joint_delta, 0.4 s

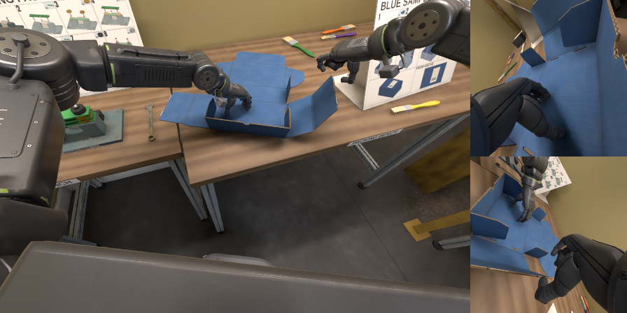R joints 112 53 -113 93 110 -40 -29, 595 -205 153, 24 -3 -97, 52 85 11, 29, tips 13 11 91, 13 68 91, 5 37 63, -9 34 55, -18 33 50. L joints 97 29 -115 86 95 -31 4, 584 44 15, 1 0 -100, -61 79 -1, 60, tips 12 -3 105, 17 -75 105, 3 -76 105, -10 -76 102, -23 -76 91. Torso joints 690. Base. Head 6 57. Camera 118 6 467, 54 6 -84, 10 -99 0

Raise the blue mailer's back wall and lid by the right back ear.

R364208575067680334343500t500500500i500500500m500500500r500500500l500500500 L487496499491506501487499t499498500i500500500m500496502r500500500l500499499 T499 B500500500
